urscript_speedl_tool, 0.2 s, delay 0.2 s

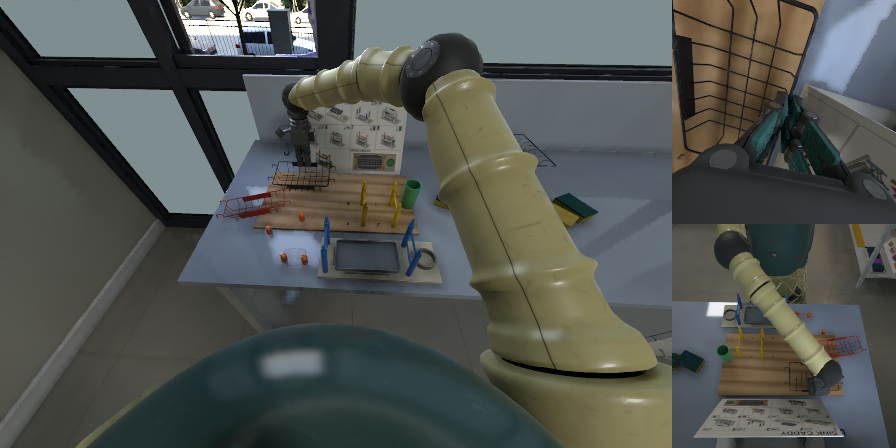R -124 507 751, 0 100 0, 5 0 100, 4. Camera 576, 0 76 65, 100 0 0

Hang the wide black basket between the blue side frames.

speedl(in_tool([-0.026, -0.035, -0.107, 0.02, 0.00, 0.00]), a=5)
rq_move(255)
